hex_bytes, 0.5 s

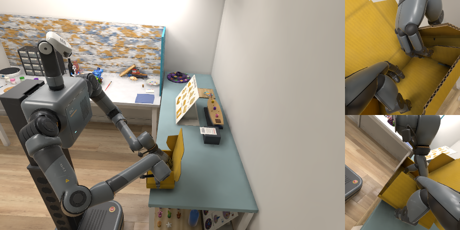R -12 923 705, 2 100 -6, 1 6 100, 21, tips 18 24 123, 25 58 121, 6 65 122, -14 68 120. L -2 960 831, 1 100 -1, -97 1 26, 57, tips 15 -12 123, 27 -85 125, 6 -85 124, -16 -87 121. Base. Camera 1838, 4 56 83, 100 -7 0

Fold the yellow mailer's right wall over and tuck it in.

800800800800800800C157DE66588980182F80880081580080081D8018008008008008008005CF800800800800800800800800800800800800800800800
